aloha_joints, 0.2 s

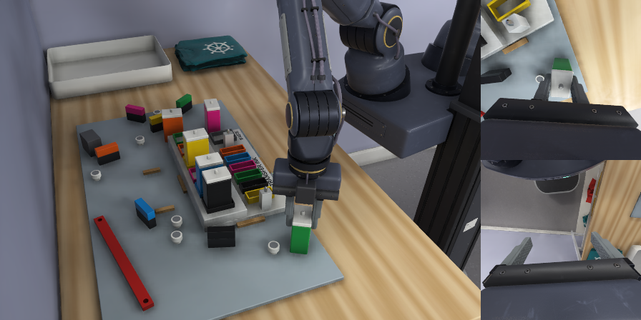R joints -57 19 -6 91 -10 86 53, 307 26 382, 0 0 -100, 0 100 0, 110. L joints 102 32 -35 94 42 50 -15, -197 562 76, 0 -1 -100, -63 -78 0, 34. Torso joints 563. Base. Camera -651 952 644, 70 -40 -59, -50 -87 0
[1.786, 0.566, -0.615, 1.647, 0.732, 0.871, -0.261, 0.31, -0.996, 0.330, -0.109, 1.585, -0.183, 1.505, 0.926, 1.00, 0.563, 0.000, 0.000, 0.000]

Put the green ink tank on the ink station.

[1.776, 0.539, -0.630, 1.647, 0.710, 0.893, -0.245, 0.24, -0.996, 0.329, -0.109, 1.586, -0.183, 1.504, 0.925, 1.00, 0.563, 0.000, 0.000, 0.000]
